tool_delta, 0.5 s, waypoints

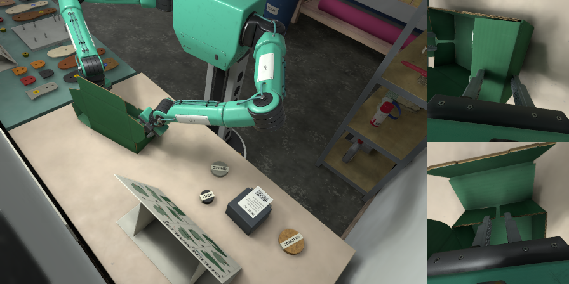R -390 908 920, 0 100 0, 49 0 87, 25. L -190 904 796, -47 84 28, 73 55 -40, 50. Base. Camera 987, 8 76 64, 99 -11 0

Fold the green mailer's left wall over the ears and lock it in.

R502501507499500500501 L499510517458493502483 B500500500
